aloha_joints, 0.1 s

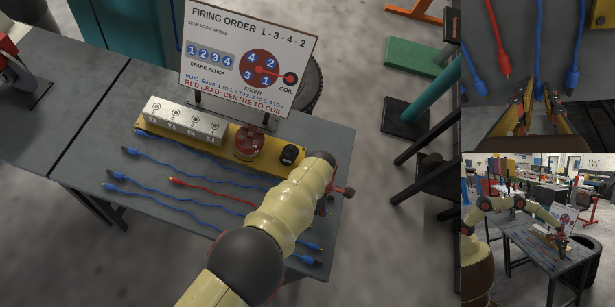R joints 16 42 36 50 -23 47 -94, 748 -288 49, 4 -31 -95, 100 6 2, 16. Torso joints 252. Base. Camera 323 -82 993, 46 13 -88, 39 -92 7
[0.279, 0.728, 0.623, 0.880, -0.403, 0.820, -1.641, 0.12, 0.252, 0.000, 0.000, 0.000]

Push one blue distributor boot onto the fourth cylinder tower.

[0.263, 0.629, 0.656, 0.939, -0.405, 0.780, -1.552, 0.00, 0.252, 0.000, 0.000, 0.000]
